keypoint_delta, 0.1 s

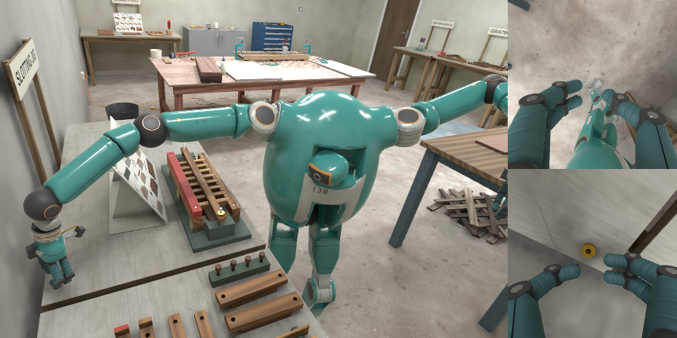R -463 679 537, -14 99 -2, 81 10 -57, 26, tips 0 -22 129, 12 21 131, -12 21 131. L 770 508 716, 0 100 0, -59 0 -81, 25, tips 0 22 146, 12 -21 147, -12 -21 146. Base. Camera 721, 4 51 86, 100 -8 0

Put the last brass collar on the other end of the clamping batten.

R500504500499501500499501500t500500501i500500500m500500500 L500500500503500504498500497t500500500i500500500m500500500 B500500500
